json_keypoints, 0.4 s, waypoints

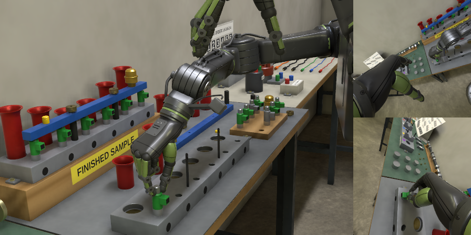R 455 279 98, 0 3 -100, 62 78 3, 1, tips 15 36 124, 16 59 125, 7 45 63, -10 44 56, -22 42 51. L 280 382 396, 0 0 -100, -100 0 0, 96, tips 15 12 123, 21 -106 124, 4 -106 125, -13 -107 122, -28 -104 102. Base. Camera 197 1100 519, 24 -92 -30, -97 -24 -4
{"right": {"points": [454.4, 275.0, 218.3, 448.3, 270.5, 98.1, 461.3, 286.7, 98.7], "thumb": [14.8, 36.3, 124.1], "index": [15.7, 59.1, 125.0], "middle": [6.5, 45.1, 63.1], "ring": [-10.2, 43.5, 56.2], "little": [-21.9, 41.6, 50.7]}, "left": {"points": [279.9, 381.8, 516.4, 221.9, 381.8, 396.4, 337.9, 381.8, 396.4], "thumb": [15.1, 12.0, 123.1], "index": [21.1, -105.7, 124.2], "middle": [4.0, -106.2, 125.3], "ring": [-12.5, -106.9, 121.5], "little": [-28.1, -104.4, 102.2]}, "base": [0.0, 0.0, 0.000]}

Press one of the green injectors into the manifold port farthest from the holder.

{"right": {"points": [453.9, 275.0, 198.8, 447.3, 269.3, 78.7, 459.8, 285.0, 79.0], "thumb": [16.0, 46.6, 120.8], "index": [17.3, 48.6, 121.5], "middle": [6.5, 45.2, 63.1], "ring": [-10.3, 43.7, 56.1], "little": [-21.4, 41.6, 50.6]}, "left": {"points": [279.5, 382.4, 516.5, 221.3, 382.2, 396.6, 337.3, 382.3, 396.4]}, "base": [0.0, 0.2, 0.000]}
